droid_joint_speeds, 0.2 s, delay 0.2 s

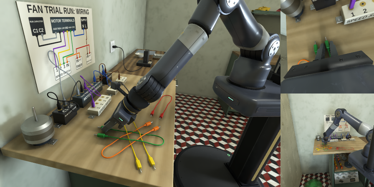R joints -23 70 66 -68 25 -84, 699 174 16, 62 -17 -77, -26 -97 0, 19. Torso joints 542. Base. Camera 649 649 388, -12 -89 -44, -99 10 6

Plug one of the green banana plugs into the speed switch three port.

[0.00, 0.00, 0.01, -0.01, 0.00, 0.02, 1.00, 0.000, 0.000, 0.000, 0.00]
